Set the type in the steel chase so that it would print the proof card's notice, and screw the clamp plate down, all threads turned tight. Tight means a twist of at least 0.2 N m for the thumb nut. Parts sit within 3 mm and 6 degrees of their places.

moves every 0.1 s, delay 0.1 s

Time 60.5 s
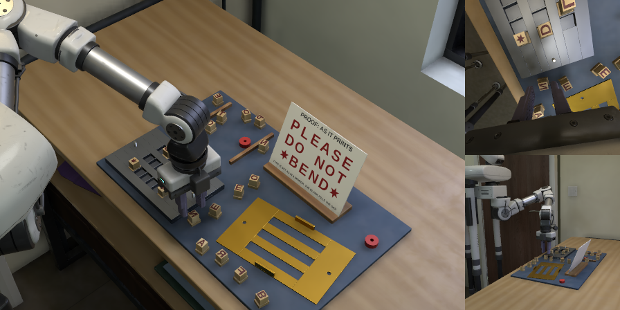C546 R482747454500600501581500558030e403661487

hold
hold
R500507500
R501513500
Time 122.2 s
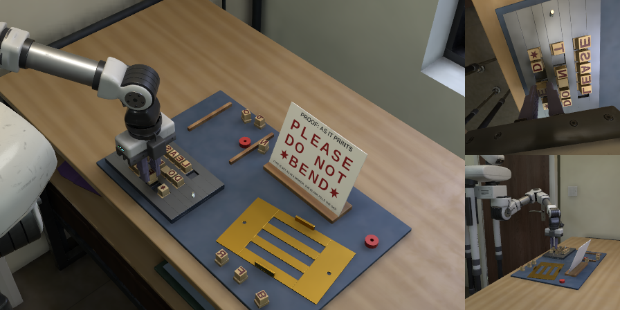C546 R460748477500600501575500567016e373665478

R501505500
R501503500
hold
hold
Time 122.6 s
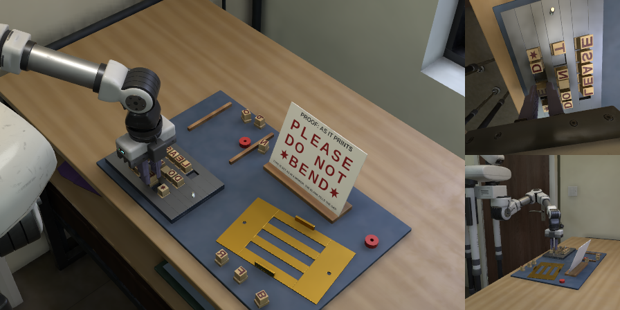C546 R460750477500600501575500567016e373665478

hold
R499503500
R499505500500500500514
hold
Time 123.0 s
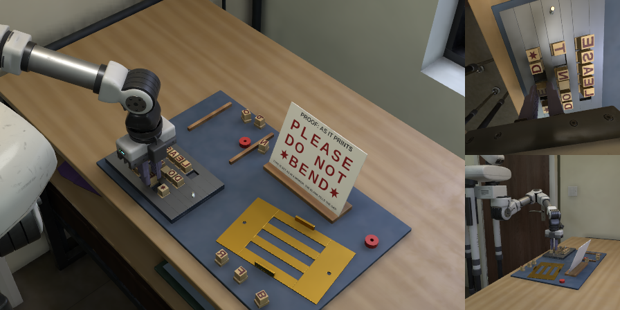C546 R460750477500600501575500567016e373666478

R500502500
hold
hold
hold
hold
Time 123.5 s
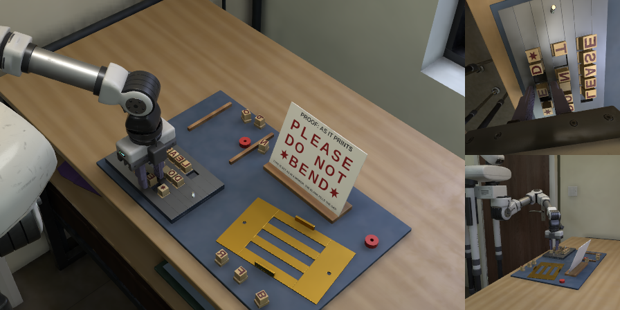C546 R460751477500600501574500567030e373666479

hold
R500487501
R501477502500501500493
R508480508501508500500
R517492517500519500500
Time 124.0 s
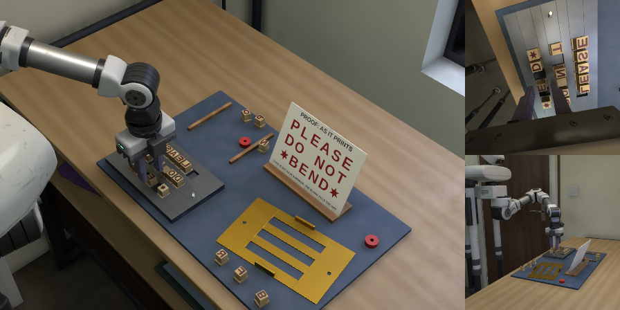C546 R460745478500600501575499566030e373664478

R532500533500535500500
R543501546500548500500
R551501552500556499500
R554500554500559499500
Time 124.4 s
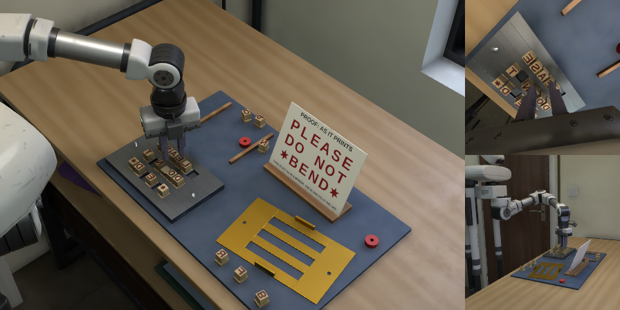C546 R476744494500600501599500510023e388669485

R554500555500559499500
R554500556501559500500
R553501555501559499500
R550502552501556499500
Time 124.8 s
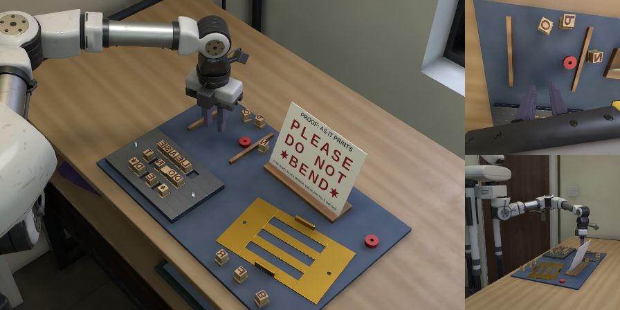C546 R498744515500600500576500435023e411677491

R539504541501544499500
R527507528501530500500
R514508515501516500500
R505507506
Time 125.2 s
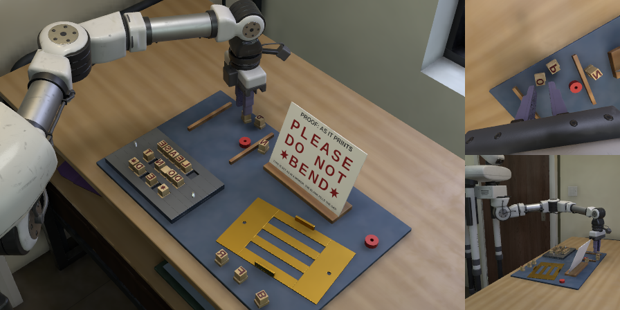C546 R510746528500600500539500408023e428682491

hold
hold
hold
R500507500
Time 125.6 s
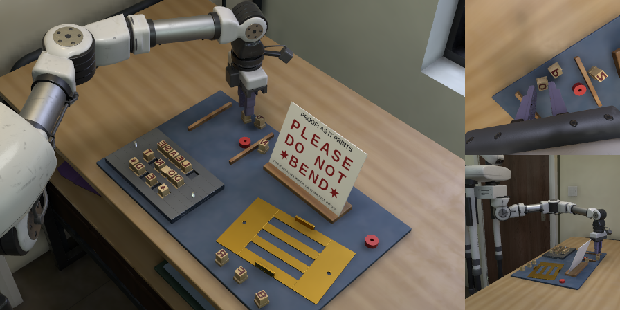C546 R510747528500600500538500408023e427682491

R500513500500501500500
R499514500
R500509500
hold
